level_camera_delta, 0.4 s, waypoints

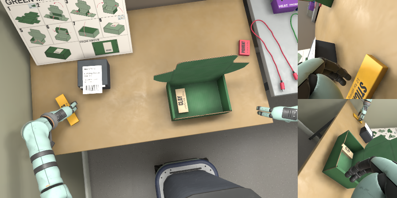R 418 815 113, 9 98 19, -98 5 20, 63, tips 13 1 104, 17 77 105, 3 77 105. L -340 964 148, -27 91 33, -84 -5 -55, 51, tips 12 -8 104, 18 -71 106, 3 -71 105. Base. Camera 1810, 0 98 20, 100 0 0

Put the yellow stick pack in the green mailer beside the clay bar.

R500500500500500500501t500500500m500500500 L500511500500500500499t500498500i500501500m500501500 B500500500
